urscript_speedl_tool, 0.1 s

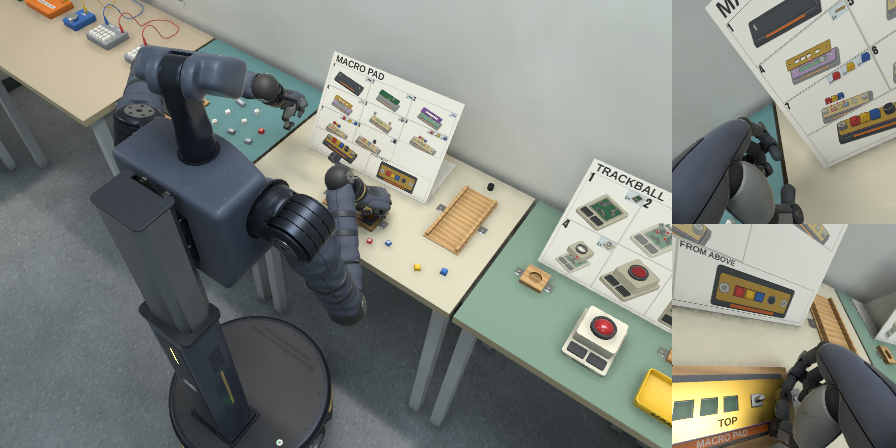R 96 1216 996, 0 100 0, 95 0 30, 4, tips 17 33 107, 18 60 108, 6 44 64, -10 41 57, -22 41 52. L -128 1123 1275, 0 100 0, -47 1 -88, 17, tips 17 -24 106, 17 -70 108, 6 -43 74, -10 -40 66, -21 -39 59. Base. Camera 1236, -1 78 62, 100 1 0

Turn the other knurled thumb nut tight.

speedl(in_tool([0.002, 0.003, -0.001, 0.02, -0.05, -0.79]), a=5) # right
rq_move(250) # right
set_thumb([-0.008, -0.035, 0.015]) # right
set_index([-0.005, 0.031, 0.015]) # right
set_middle([0.000, 0.000, 0.000]) # right
set_ring([0.000, 0.000, 0.000]) # right
set_little([-0.004, -0.001, 0.009]) # right
speedl(in_tool([0.000, 0.000, 0.000, 0.00, 0.00, 0.00]), a=5) # left
rq_move(209) # left
set_thumb([0.000, 0.000, 0.000]) # left
set_index([0.000, 0.000, 0.000]) # left
set_middle([0.000, 0.000, 0.000]) # left
set_ring([0.000, 0.000, 0.000]) # left
set_little([0.000, 0.000, 0.000]) # left
set_base([0.000, 0.000, 0.00])
